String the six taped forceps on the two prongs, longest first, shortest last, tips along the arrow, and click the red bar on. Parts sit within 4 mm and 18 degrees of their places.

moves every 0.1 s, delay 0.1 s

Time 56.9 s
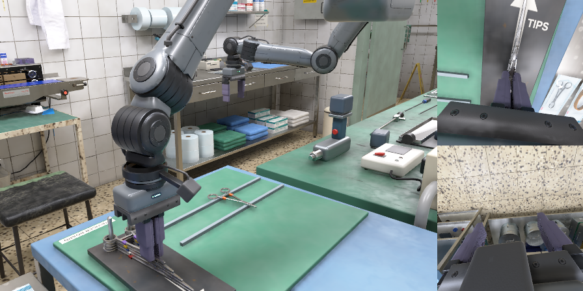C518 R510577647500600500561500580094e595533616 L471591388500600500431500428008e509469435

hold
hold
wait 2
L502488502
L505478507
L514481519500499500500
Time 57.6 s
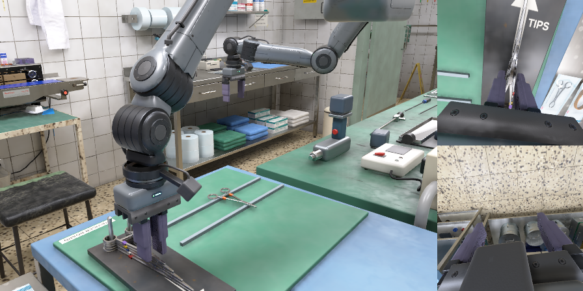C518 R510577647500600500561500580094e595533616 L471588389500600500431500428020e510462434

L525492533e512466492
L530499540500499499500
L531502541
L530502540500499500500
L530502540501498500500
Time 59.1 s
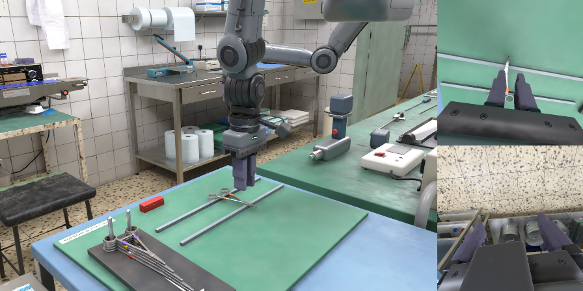C518 R510577647500600500561500580094e595534616 L513586447500600500435500424020e518442431

hold
hold
L499500500
hold
L499504500
L500513500
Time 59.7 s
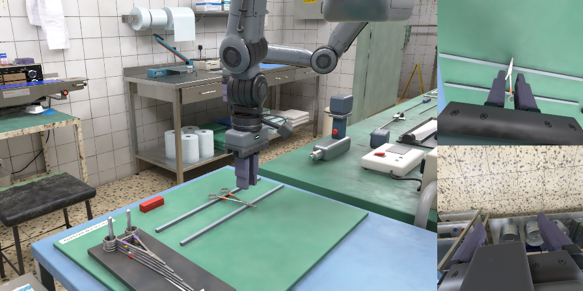C518 R510577647500600500561500580094e595534616 L513587447500600500435500424020e518443431

L500519500
L500521500
L500518500
L500513500
L500508500
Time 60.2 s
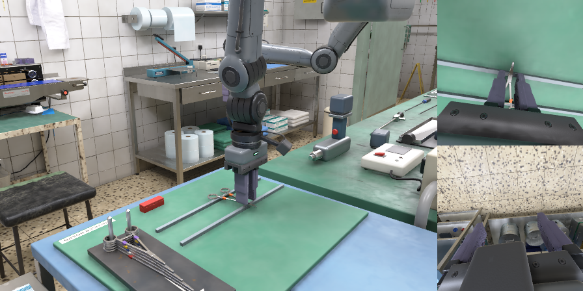C518 R510577647500600500561500580094e595534616 L513596447500600500435500424020e514452432

hold
hold
L500500500500500500480
hold
hold
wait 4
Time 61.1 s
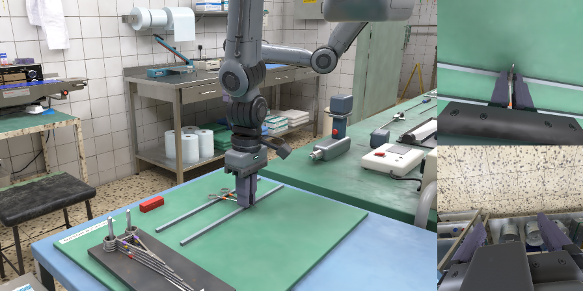C518 R510577647500600500561500580094e595534616 L513597447500600500435500424008e513453432

hold
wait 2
L499487498
L496475494
L485474481
L475479470
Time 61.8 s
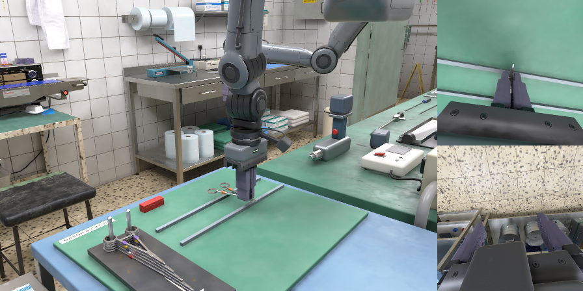C518 R510577647500600500561500580094e595534616 L512590445500600500435500424008e517445431

L469483464500501500500e509486498
L468485462
L469486462500501500500
L469486462500502500500
L468486462
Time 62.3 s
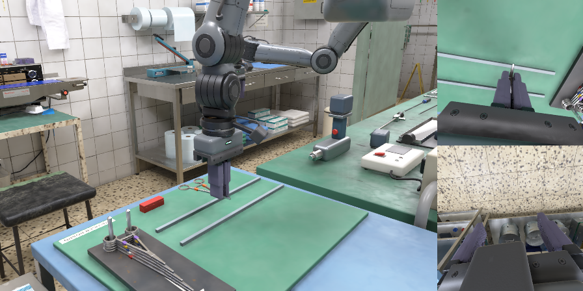C518 R510577647500600500561500580094e595534616 L495582424500600500433501425008e519440431

L468486461499501501500
L468490461499502501500
L469494461
L468500462500501500500
L469503463
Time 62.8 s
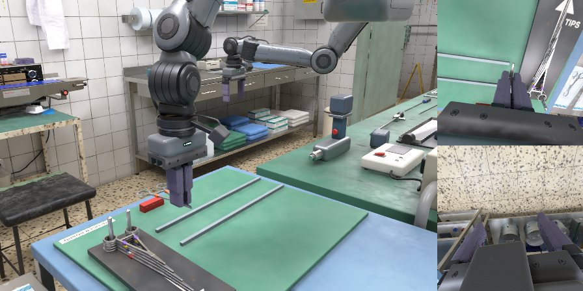C518 R510577647500600500561500580094e595534616 L478576402500600500431500427008e515447432

L475504470
L482502478
L490501489
hold
L500500500500501500500
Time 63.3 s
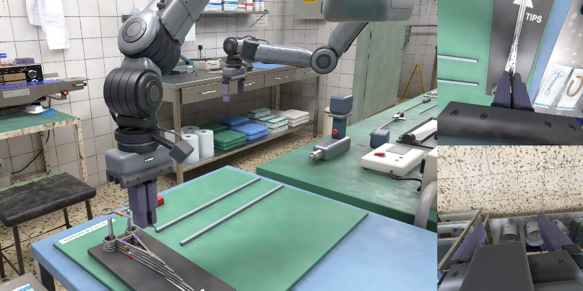C518 R510577647500600500561500580094e595534616 L468577390500600500431500427008e512456433

hold
L500500500
L500501500
L500507500
L500514500
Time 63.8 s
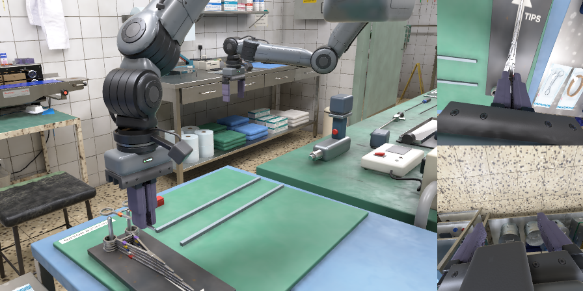C518 R510577647500600500561500580094e595534616 L468578390500600500431500428008e511457433

L500521500
L500524500
L500521501
L500515500500500500512
L500508499
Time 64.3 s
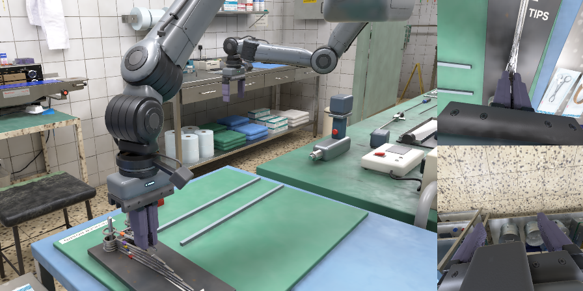C518 R510577647500600500561500580094e595534616 L468589391500600500430500428008e509468435

hold
hold
hold
hold
hold
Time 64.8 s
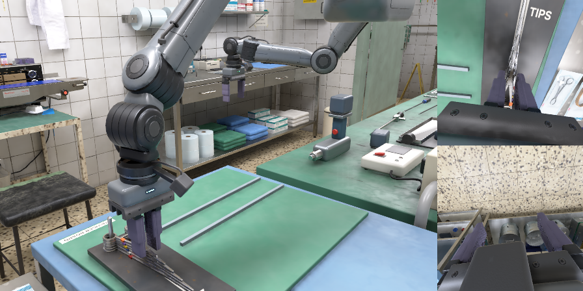C518 R510577647500600500561500580094e595534616 L468590390500600500431500428020e509468435

hold
L500487500
L499474501500500500540
L498464504500500500540
L498462514500500500540
L496469527500499500540
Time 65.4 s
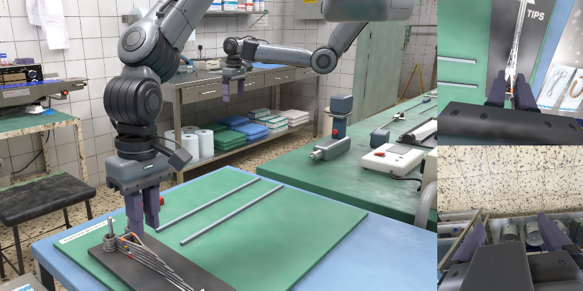C518 R510577647500600500561500580094e595534616 L467576393500600500430500428020e512454433

L495481539500499500540
L494493546500499500540
L493501548501498499537
L493508548
L494513546500499500500
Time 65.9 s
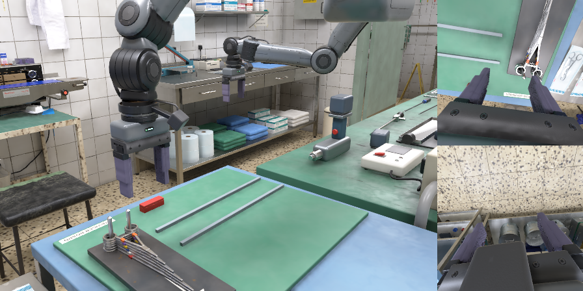C518 R510577647500600500561500580094e595534616 L464573417500600500432500426078e514447433

L494517545500498500500
L494521544
L494524542500499500500
L495524540500499500500
L496519532
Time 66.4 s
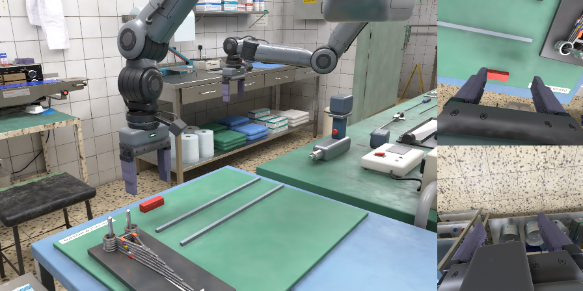C518 R510577647500600500561500580094e595534616 L460584441500600500434500425078e509457435

L496513522
L498506510
hold
L500500500
hold
L500502500
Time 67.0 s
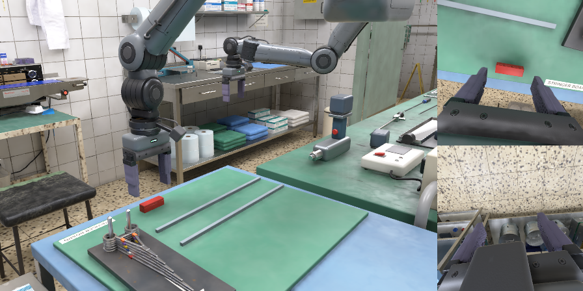C518 R510577647500600500561500580094e595534616 L459588447500600500434500425078e507461436

L500509500
L501516500
L501520501
L500520500
L500516500
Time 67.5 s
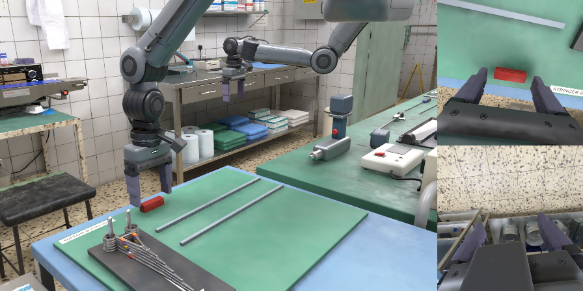C518 R510577647500600500561500580094e595534616 L459596447500600500434500425078e505468438

L500511500
L500505499
hold
hold
L500500500500499500460
L500500500500499500460
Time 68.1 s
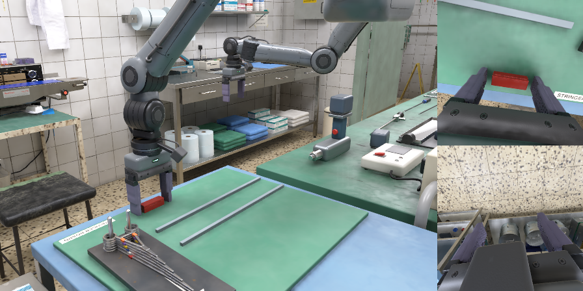C518 R510577647500600500561500580094e595534616 L459599447500600500435500424078e505470439

L500500500500500500460
hold
L500500500500500500460
L500500500500500500460
L500500500500500500490
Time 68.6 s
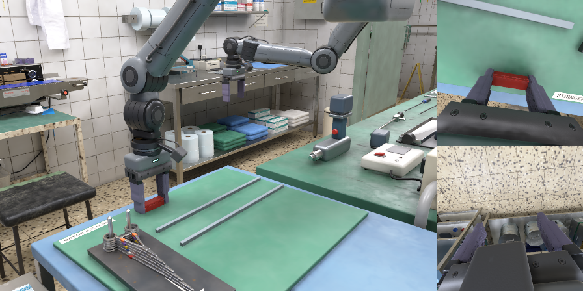C518 R510577647500600500561500580094e595534616 L459599447500600500435500424057e505470439

L500500500500500500490
L500500500500500500490
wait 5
L500488500
L500475499
L498466491
L497464482500501500500
L495467471
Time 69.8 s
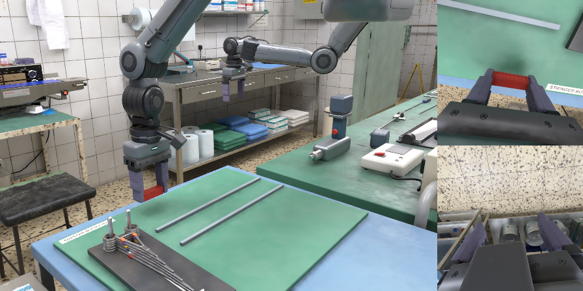C518 R510577647500600500561500580094e595534616 L459587444500600500435500424057e508459436

L494473463500501500500
L494479458500502500500
L493484456500502500500
L492490454500502500500
L493495454500502500500
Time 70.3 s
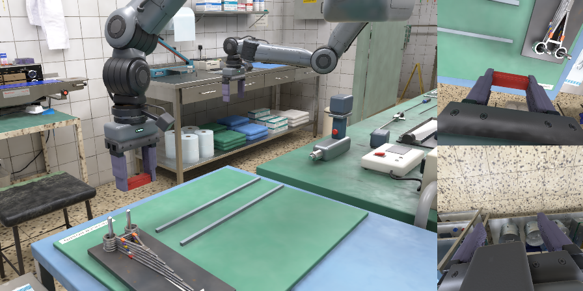C518 R510577647500600500561500580094e595534616 L456575423500600500432500426057e510453434

L494500459
L494503467500501500500
L497509479
L499512491
L500509498
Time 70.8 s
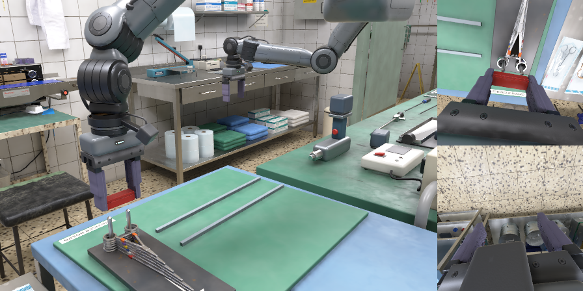C518 R510577647500600500561500580094e595534616 L453577405500600501431501428057e507462436

hold
hold
hold
L500501500500501500500
L499502500
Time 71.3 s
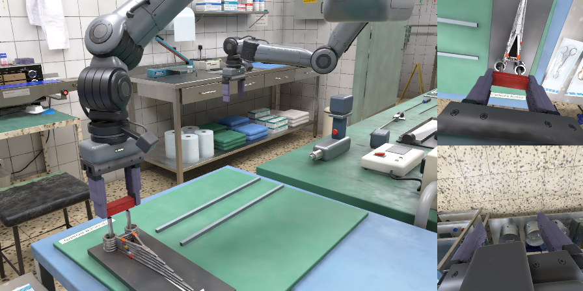C518 R510577647500600500561500580094e595534616 L453578405500600500431500428057e507462436

L499504501
L500506501
L500508500
L500509500
L501510503
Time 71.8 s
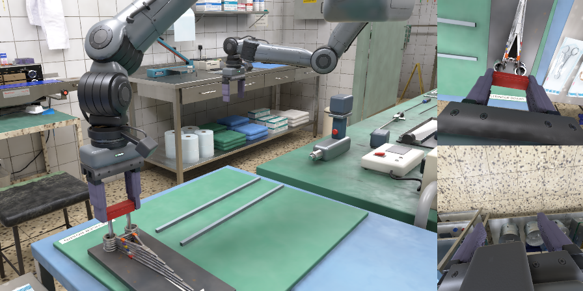C518 R510577647500600500561500580094e595534616 L453581405500600500430500428057e507466437

L502510504
L502513506
L503517508
L503518508
hold
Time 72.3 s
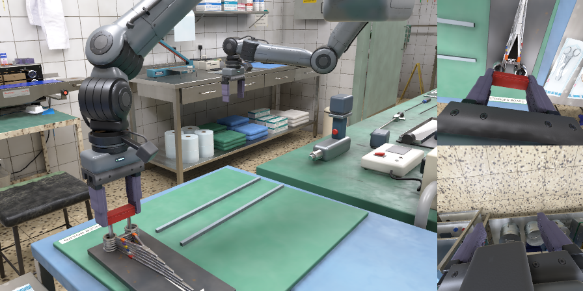C518 R510577646500600500561500580094e595533616 L453582405500600500430500428057e507466437

hold
L502509504
L500502501
L500499500
L499498499
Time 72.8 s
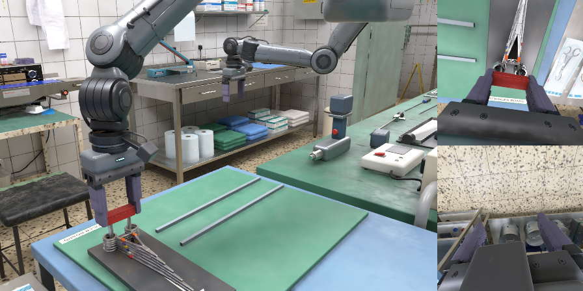C518 R510577647500600500561500580094e595534616 L453582405500600500430500428057e507466437

L499497499
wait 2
L499499500
L500500500500500500521
hold
L500500500
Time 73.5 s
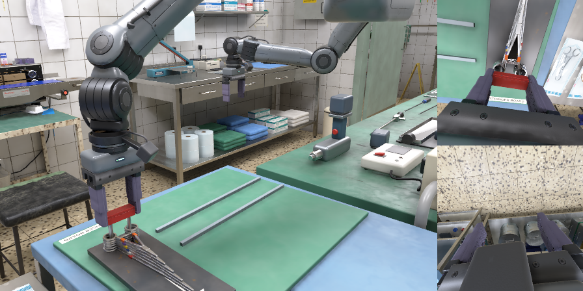C518 R510577647500600500561500580094e595534616 L453582405500600500430500428057e507466437

hold
hold
hold
L500498500
L500487500
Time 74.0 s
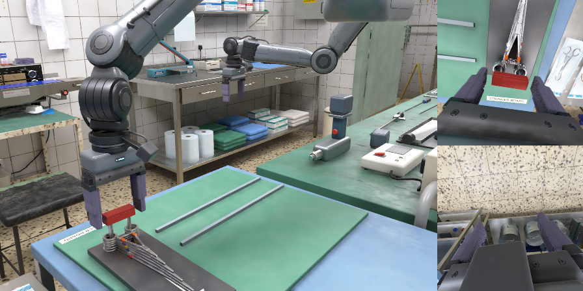C518 R510577647500600500561500580094e595534616 L453582405500600500430500428078e507466437

L501475501
L507469507
L515470514e517461490
L520479516e516468492
L519490516
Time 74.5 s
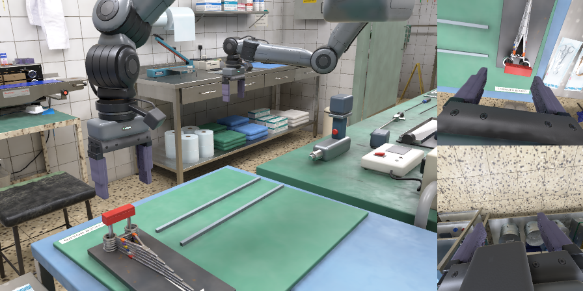C518 R510577647500600500561500580094e595534616 L458568410500600499430499428078e513448433

L512496510
hold
hold
L500501500
hold
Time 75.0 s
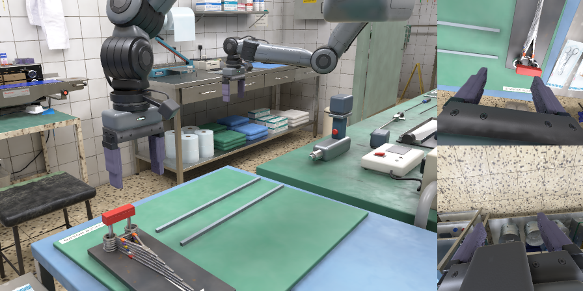C518 R510577647500600500561500580094e595534616 L461567412500600500430500428078e515445432

hold
hold
hold
hold
hold
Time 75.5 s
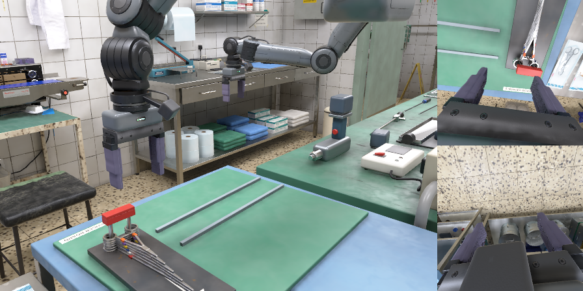C518 R510577647500600500561500580094e595534616 L461567412500600500430500428078e515445432

hold
hold
hold
hold
hold
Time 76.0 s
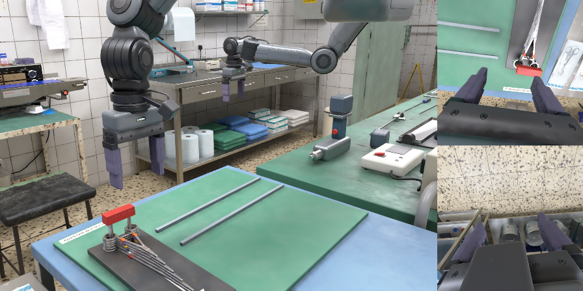C518 R510577647500600500561500580094e595534616 L461567412500600500430500428078e515445432

done
